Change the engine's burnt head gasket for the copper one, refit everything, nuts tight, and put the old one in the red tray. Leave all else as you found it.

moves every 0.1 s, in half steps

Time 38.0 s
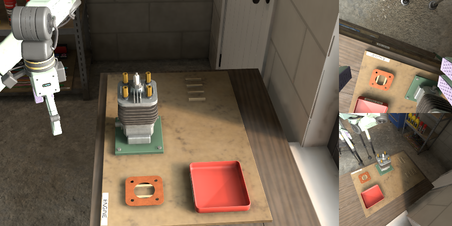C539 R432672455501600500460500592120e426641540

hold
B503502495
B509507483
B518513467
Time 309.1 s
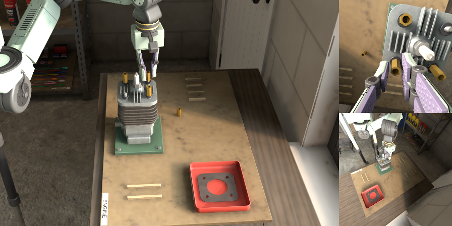C539 R488689527500600500406500465019e416649578

R500500500500386502500e500498498
R500500500502388500500e498496500
R498500500502386500500e496492498
R498500500500386500500e498498500
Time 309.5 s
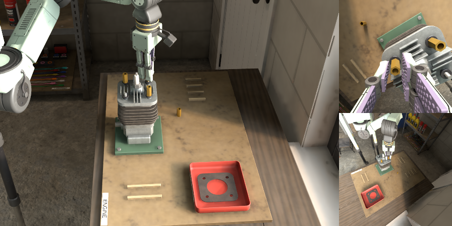C539 R487689527500600500465500406019e416648578

R500500500500386500500e502506502
R502500500500384500500e500500500
R500500500500386500500e498496498
R500498500500386502500e502502500
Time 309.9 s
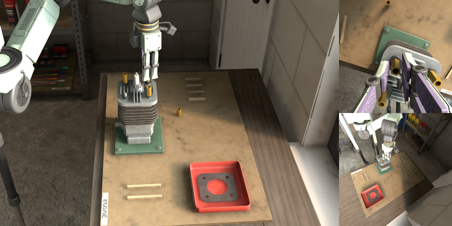C539 R487689527500600500540500408019e415648578

R500500500500388502500e502502500
R500500500500386500500e498498500
R500500500500386500500e500502502
R500500500500394500500e500500500
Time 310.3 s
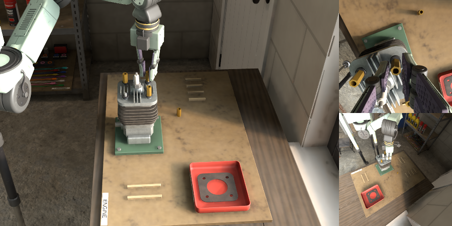C539 R487689527500600500598500481019e416648578

R500500500500436500500e500500500
R500500500
R500500500500498500500
hold
R500500500500500502481
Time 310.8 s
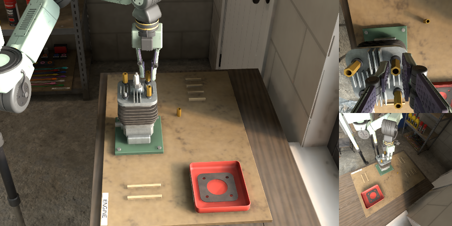C539 R487689527500600500600500500019e415648578

R500500500500504500500
R500500500500516500500
R500500500500554500500
R500500500500592500500
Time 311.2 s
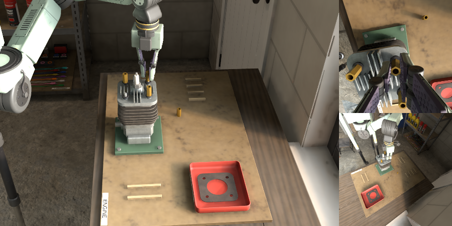C539 R487689527500600500599500488012e417651579

R500500500500608500500
R500500500500614500500e514526506
R500500500498612498500e502508502
R500500498498612498500e502506502
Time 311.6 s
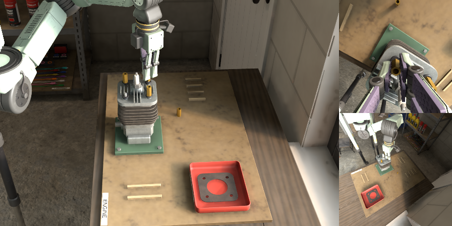C539 R487689527499600501559501419011e420657580

R500500498498612500500e498498500
R500500498498616500500e500502500
R500500500498614500500e502506502
R500500500498616500500e498496500
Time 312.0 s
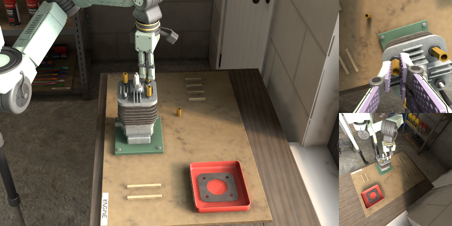C539 R488689527500600501477500403011e421657580

R498500498498614500500e498502502
R498500498498614500500e502504500
R498500500498614500500e498498500
R498500500498616500500e500504502
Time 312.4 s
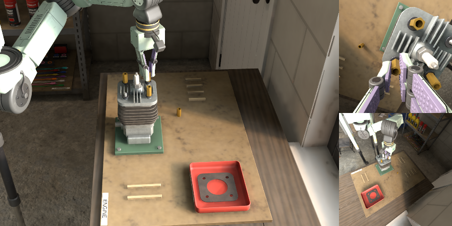C539 R488689527500600500407500464011e420657580

R498500500500614500500e502502500
R498500500500612500500e498496498
R498500500498612500500e502504500
R498500500498616500500e500502500
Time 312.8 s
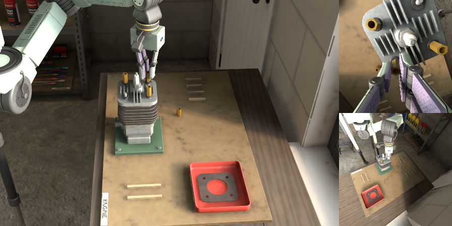C539 R488689527500600500412500547011e421657580

R498500500500616500500e498496500
R498500500500614500500e502502500
R500500500500612500500e502502500
R500500500498612500500e504510502
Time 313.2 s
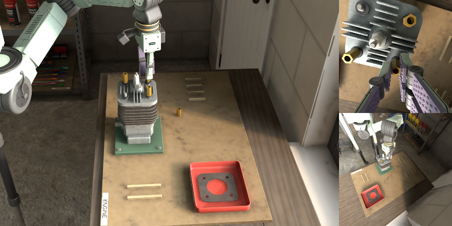C539 R488689527500600500478500598011e421657580

R500500500498616500500e508516504
R500500500500606500500e506510502
R500500500500566500500
hold
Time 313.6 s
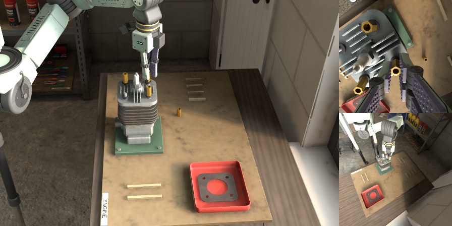C539 R487689527500600500546500589011e422660581

R500500500500504500500
hold
hold
R500500500500496500510
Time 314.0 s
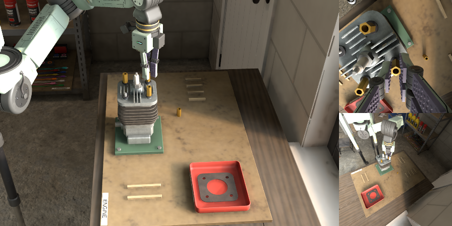C539 R487689527499600501550500587011e422660581

R500500500500484500508
R500500500500446500500e484474496
R500500500500408500500
R500500500500392500500e470450488
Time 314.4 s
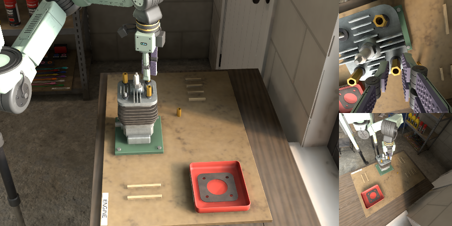C539 R488689527500600500523500597019e419655580

R500500502500388500500
R500498500500386500500e486476494
R500498500500386500500e502504502
R500502500500388500500e504508502
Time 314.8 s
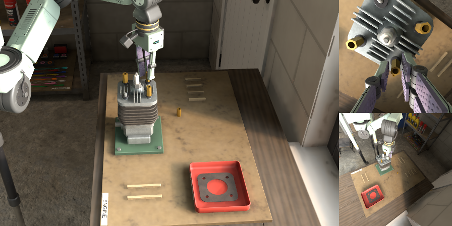C539 R487689527500600500433500574019e416649578

R500502500500386500500e498498500
R500498500500386500500e500500500
R500498500500386500500e498496498
R500500500500388502500e498494496
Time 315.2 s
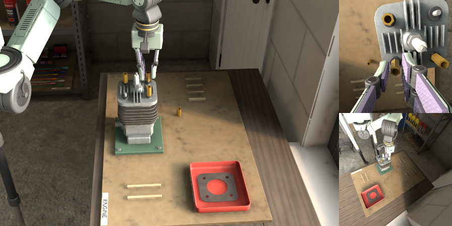C539 R487689527500600500400500507019e416649578

R500500500500388502500e502500500
R500500500502384500500e502502502
R500500500502388500500e498498500
R500500500500388500500e500502500
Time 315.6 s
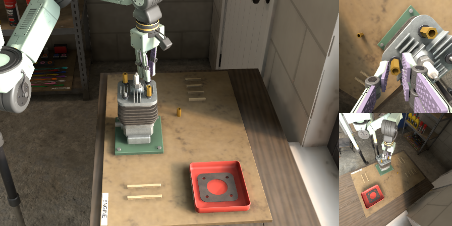C539 R487689527500600500437500422019e416648578

R500500500500384500500e502506502
R500500500500388500500e500500500
R500500500500386502500e500498500
R500500500500386502500e502502500
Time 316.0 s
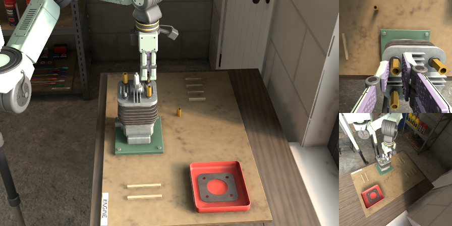C539 R487689527500600500519500402019e416648578

R500502500500384500500e500500500
R500500500502386500500e498498500
R500500500502388500500e502502500
R500500500500388500500e502504500
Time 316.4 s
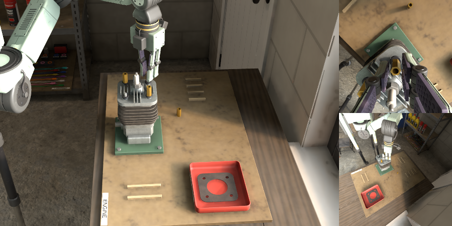C539 R487689527500600500582500442019e416649578

R500500500500394502500e500500500
R500500500500436502500
R500500500500478500500
R500500500
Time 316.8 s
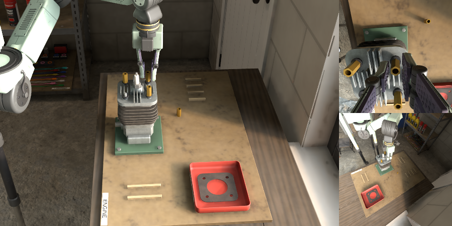C539 R487689527499600500600501500019e416648578

hold
R500500500500502500481
R500500500500504500500
R500500500500514500500
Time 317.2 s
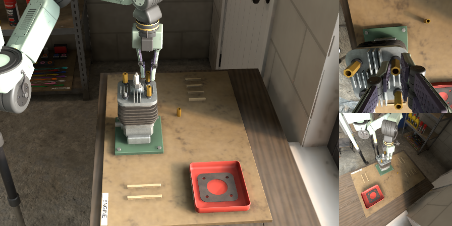C539 R487689527500600500600500498013e416648578

R500500500500554500500
R500500500500592500500
R500500500498608498500
R500500498498612498500e516532508
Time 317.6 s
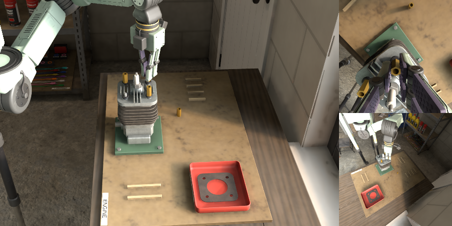C539 R487689527500600500576500435012e420656580

R500500498500616500500e506510502
R500500498500614500500e502504502
R500500498498614500500e498500502
R500500498498614500500e498498500
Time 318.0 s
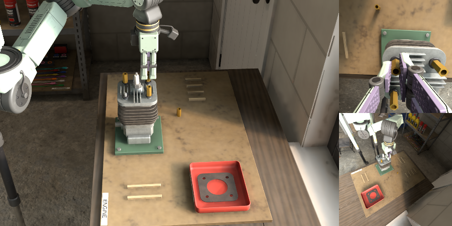C539 R488689527500600501499501400011e421657580

R500500498498616500500e500502500
R500500498498614500500e498502502
R498500498498614500500e500504502
R498500498498612500500e498500500
